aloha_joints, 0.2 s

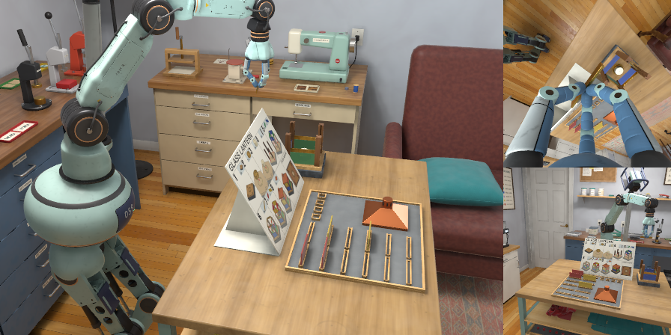R joints -36 28 66 -3 81 34, 467 326 1180, 0 1 -100, 100 4 0, 1, tips 0 -11 145, 4 4 145, -7 4 144. Torso joints 306. Base. Camera 682 -1362 1780, -13 87 -48, 99 14 0
[-0.623, 0.490, 1.159, -0.053, 1.411, 0.588, 0.00, 0.000, -0.011, 0.145, 0.004, 0.004, 0.145, -0.007, 0.004, 0.144, 0.306, 0.000, 0.000, 0.000]

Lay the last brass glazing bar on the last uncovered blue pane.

[-0.622, 0.488, 1.161, -0.053, 1.411, 0.587, 0.00, 0.000, -0.001, 0.140, -0.010, -0.005, 0.136, 0.003, -0.002, 0.137, 0.306, 0.008, 0.018, -0.030]
